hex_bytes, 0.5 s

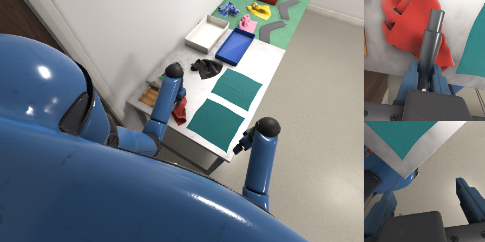R 296 738 227, 0 100 0, 91 0 42, 94. L -30 744 480, 1 100 0, 85 -1 -52, 22. Base. Head 30 64. Camera 861, 0 90 44, 100 0 0

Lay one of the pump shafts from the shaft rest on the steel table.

7CB7F78458037FA68814B83BA1783080B80BBC0FFC800800800800800
